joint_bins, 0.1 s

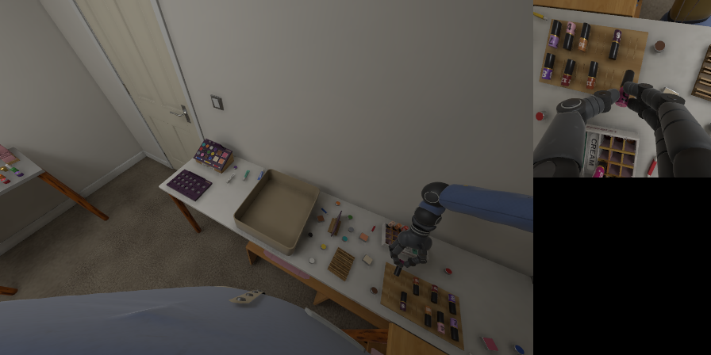R joints 84 54 -122 99 -74 1 48, 543 -483 111, -37 -11 -92, 3 99 -14, 8, tips 0 -15 176, 15 11 176, -15 19 178. Torso joints 935. Base. Camera 130 16 967, 61 22 -76, 33 -95 -1

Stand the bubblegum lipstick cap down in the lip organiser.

131 128 126 133 132 113 142 0 128 129 127 128 127 127 128 126 127 128 128 128 128
